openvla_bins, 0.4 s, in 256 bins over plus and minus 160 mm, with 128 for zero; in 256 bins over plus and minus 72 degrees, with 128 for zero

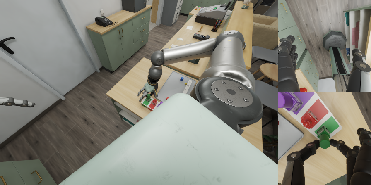R 75 20 709, -6 56 82, -95 23 -23, 18, tips 0 -18 144, 23 78 145, 0 18 146, -23 78 145. L -481 84 330, 0 55 84, 79 -52 34, 126, tips 0 76 145, 23 -74 147, 0 -74 147, -23 -74 147. Base. Head -38 57. Camera 1577, 0 -54 -84

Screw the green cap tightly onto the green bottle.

128 128 128 128 174 199 7 128 128 128 128 128 128 128 128 128 128 128 128 128 128 128 128 128 128 255 128 128 128 128 128 128 128 128 128 128 128 128 128 128 128 128 128
